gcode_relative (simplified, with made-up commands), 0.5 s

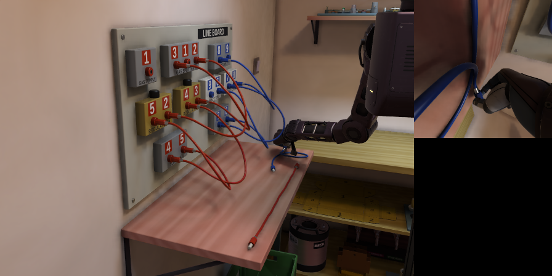R 315 -629 24, -33 -77 -55, 94 -34 -10, 2, tips 16 29 104, 13 49 105, 6 38 53, -9 36 47, -18 35 42. Base. Camera 298 962 547, 21 -93 -30, -98 -22 0

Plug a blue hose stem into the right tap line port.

G91 G1 X-16.1 Y-14.6 Z100.2 A-5.4 B16.6 C21.3 S0.0
